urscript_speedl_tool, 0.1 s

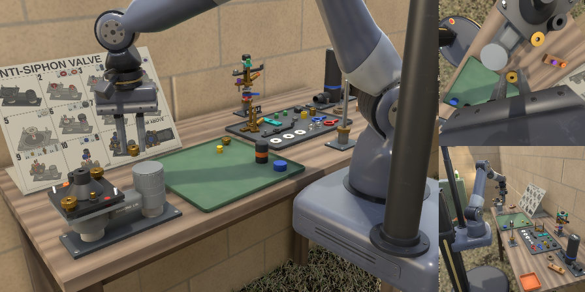R -183 305 777, 0 100 1, -100 0 -10, 24. Base. Camera 443, -2 37 93, 100 4 0

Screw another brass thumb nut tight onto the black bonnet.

speedl(in_tool([0.134, 0.056, -0.059, 0.00, -0.03, -1.79]), a=5)
rq_move(223)
set_base([0.000, 0.000, 0.00])
